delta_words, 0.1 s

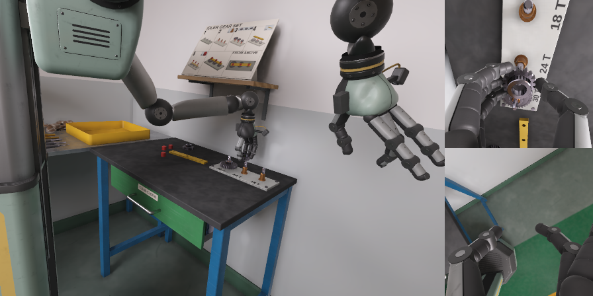R 274 88 409, 38 91 18, 42 1 -91, 50, tips 0 -35 145, 23 102 129, 0 33 147, -23 103 129. L 128 272 951, 6 100 5, -61 8 -79, 47, tips 0 33 145, 23 -17 146, 0 -31 146, -23 -24 147. Base. Camera 1153, 3 25 97, 99 -11 0

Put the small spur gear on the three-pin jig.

R right 0 open 1t500500500i500501500m500500500r500500500 L right 14 up 1 near 13 tipnear 1 cw 1 tipleft 1 close 15t500486497i500507498m500507499r500508498 B500500500
